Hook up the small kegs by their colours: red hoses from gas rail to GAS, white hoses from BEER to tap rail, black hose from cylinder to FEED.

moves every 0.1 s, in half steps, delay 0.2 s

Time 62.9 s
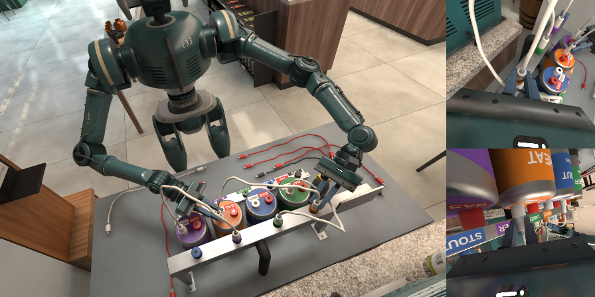C550 R478671321584539462541500591016e365646373 L549655320442560445431500572016e558612421

L500494500498500499500
hold
hold
R500494500499500497514 L498494499498500499514
hold
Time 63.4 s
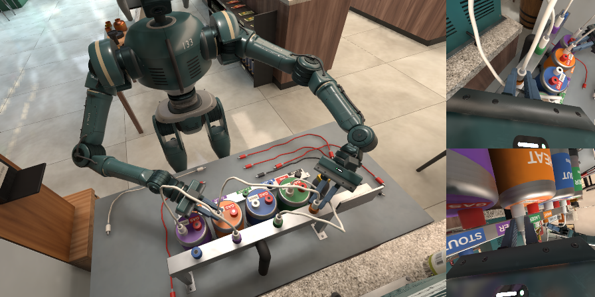C550 R478671321583540462541500591016e364645373 L549655320442560445431500572016e559612422

hold
hold
hold
hold
hold
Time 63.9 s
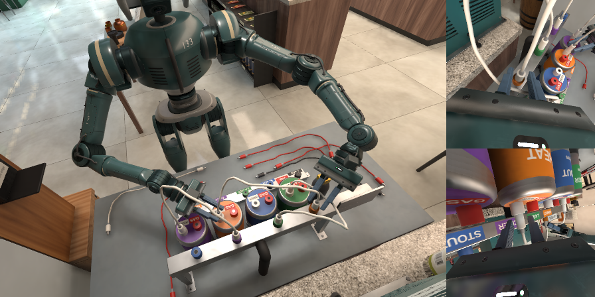C550 R479670321584539462541500591030e364645373 L548654320442560444431501572030e559611422

hold
hold
R499502502 L502504501
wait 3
R493498502 L512486514
R487494506 L527472528
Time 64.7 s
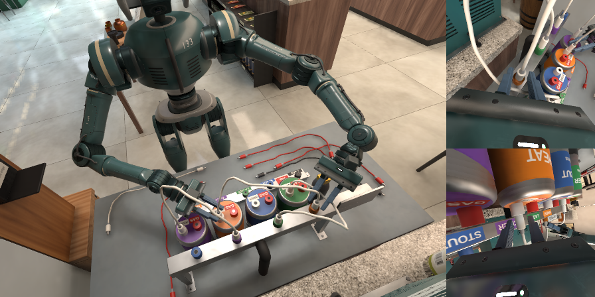C550 R478670321584539462541500591030e364645373 L549654320442560444431501572030e559612422

R482492509 L540458538
R480490510 L545454542
R476490509 L552450546
R473490512 L554446555502500501500
R464488520500502500500 L554440572509500492500
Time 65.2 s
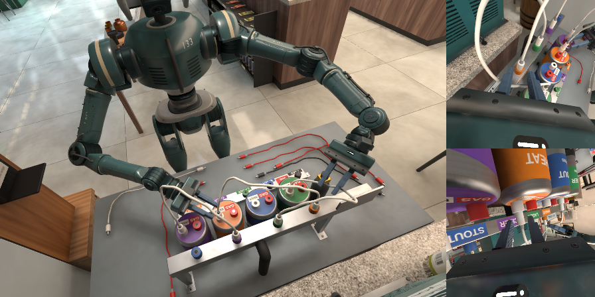C550 R474668323584539462541500591030e360645374 L557645329442560444431501572030e564608429

R451488528500506500500 L548446591519502481500e528448568
R435496540500512500500 L519470603532504466500
R421504550502518501500 L482500606541504459500
R410516557503524503500e441536605 L448526603542508455500
R407524560506528508500e453544626 L426542598540510454500
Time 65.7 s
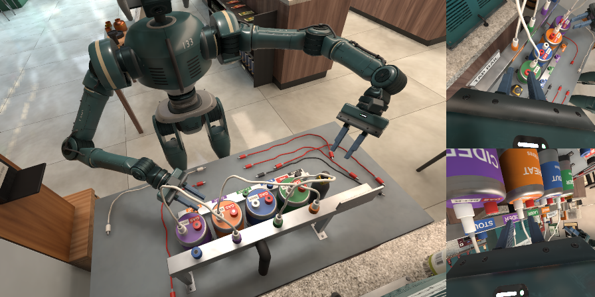C550 R459666332580540455549500587030e346647386 L566634354457581459432501573030e571597448

R409530559507526511500e465540634 L413554585540512456500
R411534553507524511504e476530633 L409558573536514459504
R412540549509524511500e483522637 L403562565534514461500
R414540546510522509500e494514635 L404560561529512461503
R415540542510520509500e503504633 L404560555527512462500
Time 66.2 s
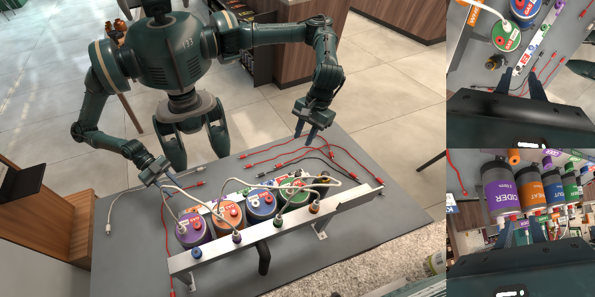C550 R435674348565549442567500575034e337656420 L544647375491599492440501580034e572594451

R417540536510520509505e513498628 L404560551526512464500
R416542532510520509500e524492621 L401560546526512464500
R418542526508518509500e527490610 L402560544524510464505
R417542521508518507500e529486593 L401562539522510465500
R417542515508518507505e525484573 L400560535519510468503
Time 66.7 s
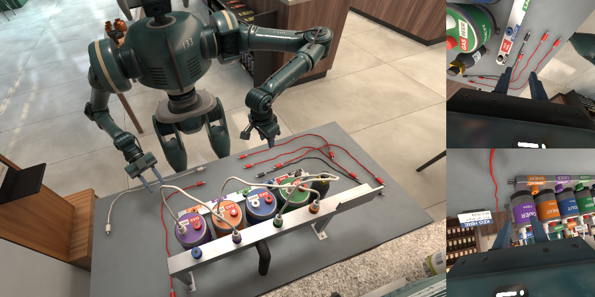C550 R415683357552558437577500563039e338655446 L522661387522597513448501586041e566595433

R417542509510518508500e509482549 L397562532514510477500e395530388
R417540503510518508500e493480527 L394564529509510484500e390530405
R416540494511518506500 L393564524504510493500e393542427
R416538485509518505504 L392564522503510499503
R418536475507518504500 L391566519499512502500
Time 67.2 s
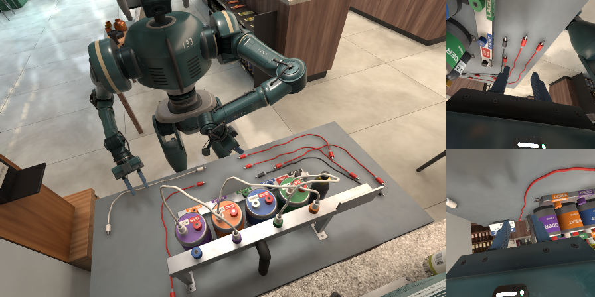C550 R391695359536567435587500549044e340649463 L492679396546586521457500590045e536606399

R417536465507518504500 L389568517499512502500
R416534447506518502500 L391568511499512502500
R417532433502518501500 L394568508499510502500
R422530418500514500500e480512432 L399568505499508502500
R433526415499510502500e477508423 L415562502499508502500
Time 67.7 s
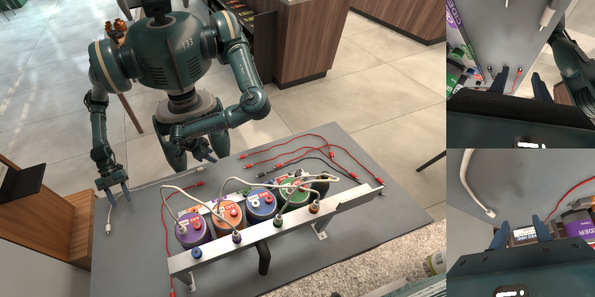C550 R369704348524571433594499534048e336650456 L463697400548586517467500594048e507622392

R452522428 L439552499
R472518451 L465540499
R488510477 L485522499
R496502492
R500500500
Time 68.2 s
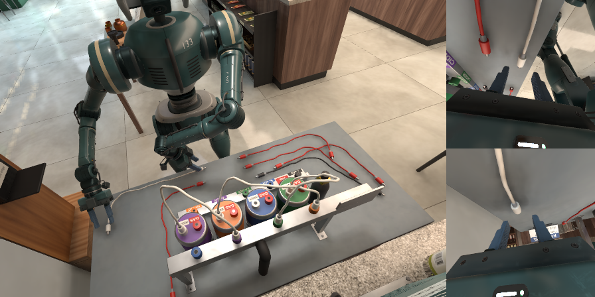C550 R358709332521570432596500530048e332651441 L449709400548587515470500595048e491631395

L501500498
hold
L500500500
hold
hold
R502500501 L500498500
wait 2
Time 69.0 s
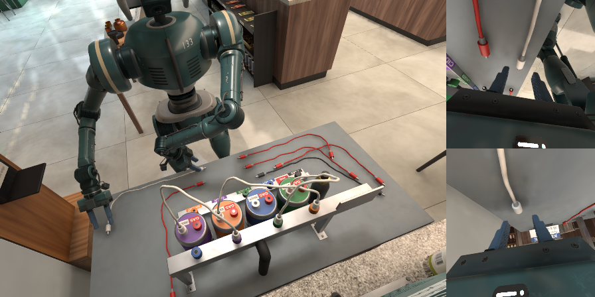C550 R358709332521570432596500530048e332651441 L449709400547587515470500595048e491631395

hold
R500504500500500500491 L502506501500500500491
R498512499502500501480 L504514499500500500480
R498522499 L505524497
R499530497 L505530497
R500534500 L503534499e501530517
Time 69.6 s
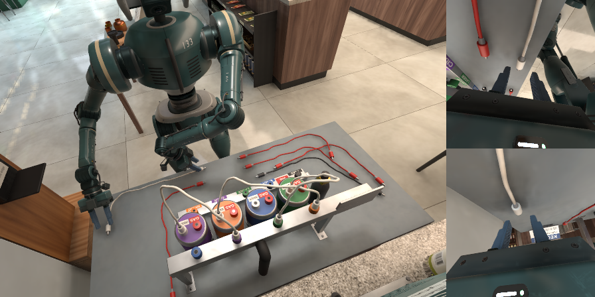C550 R358710332521571433596500530031e333652440 L450711400547587515470500595034e491632395

R500530500 L500532500e501530517
R499518502 L500520500
hold
hold
R500502500500500500472 L500500500500500500472
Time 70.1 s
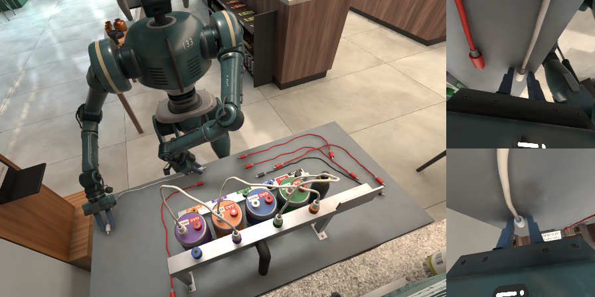C550 R358717332521571433596500530028e334653439 L450718400548587515470500595028e491637398

hold
hold
hold
hold
hold
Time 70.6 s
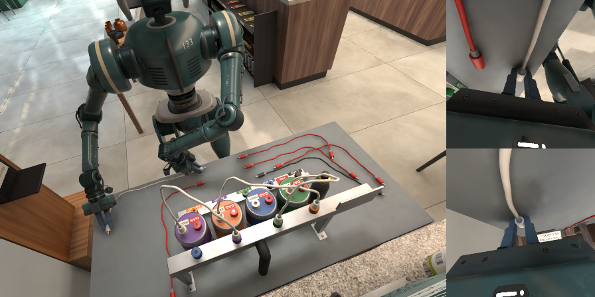C550 R358717332521571433596500529016e334653439 L450718400548587515470500595016e491637398

R503474499 L501480498
R508446494503504499500 L504460495499500502500
R529426476512514502500 L514456483498498508500
R549422459522526505500 L524462470495496515500
R563428449532540506500e564554407 L532466460492492525500
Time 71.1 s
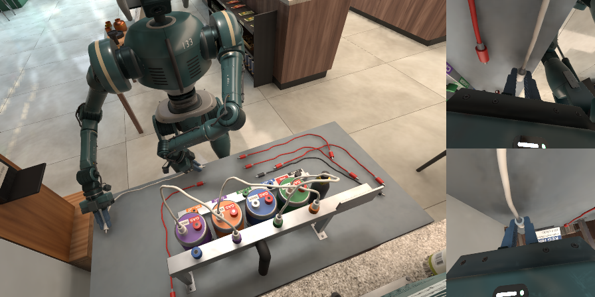C550 R360708330518573435597499526015e336655439 L451712398546588514470500595016e495634396

R569440451537546504500e567542372 L533468456490486530500
R574444453540550500500e556516348 L534466452487480534500
R577446456543552497500e547486336 L535464450484476535500
R579446458542552495500e551464338 L538462449482474536500
R584444460541552490500e562450350 L541462446480474536500
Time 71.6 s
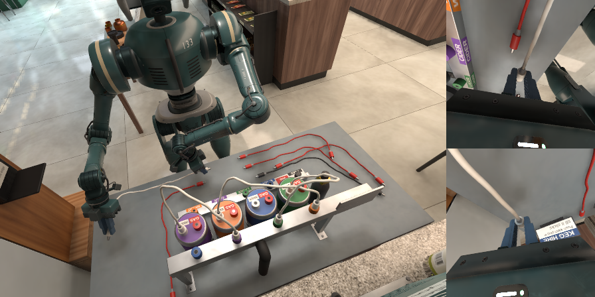C550 R378692318494591459599499484015e351662406 L460703387519598509457500590016e520626397

R590442462538550485500e565440365 L543460445478474535500
R594436463535550482500e565428378 L544456441476472534500
R598436464535550478500e563422396 L547454440477472532500
R600434465531552474500e562418413 L548454438473472531500
R599434467528552473500e557418428 L550452438471472531500
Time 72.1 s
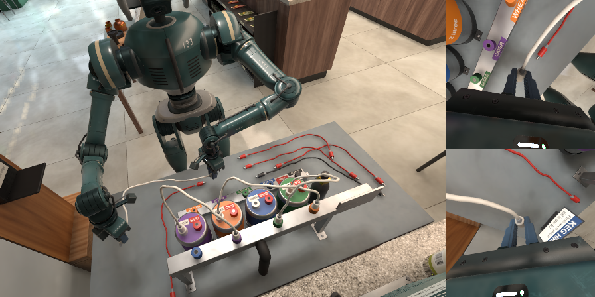C550 R400678309495600493583500445016e364650377 L470693373490599491438500578016e541621406

R601432468526552471500e551418441 L552450437469472530500
R603432468523552468500e552430456 L555448436468472527500
R603432468520552464500 L555448436466470527500
R602434472516552463500 L555446436462470526500
R599434473513552460500 L556446436461470523500
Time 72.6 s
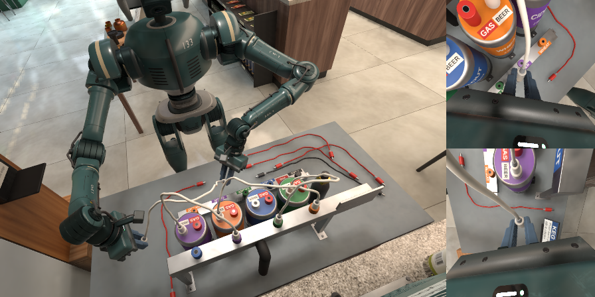C550 R429659299528595514545500411016e383626357 L485678355469585456418500557016e559618426

R598436475509552459500 L560448438460470521500
R598444477507552460500 L562450438460470519500
R599458480504550461500 L565456437463470515500
R593472484501544465500 L566464439469472511500
R568502491500530475500 L548486457479482506500
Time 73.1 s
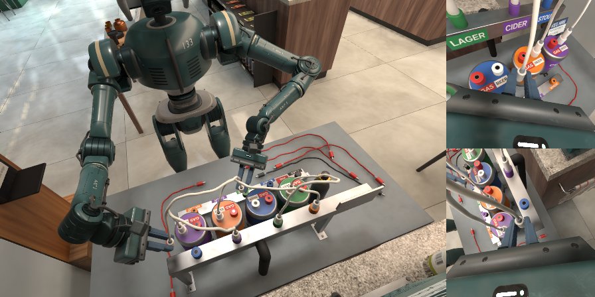C550 R455644293563578500500500400016e392627358 L501665338473558423406500533016e563623438

R535528497498514487500 L526506479491492501500e497510503
R509528497499506496500 L508510494
L501504498
hold
R499500502
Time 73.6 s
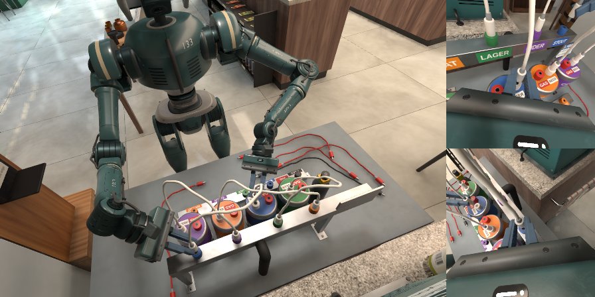C550 R464647291571570489485500401016e394633361 L508664332478549416403500525016e563626440

hold
hold
hold
R500506500 L500502500
R498510499 L501506498497498501500
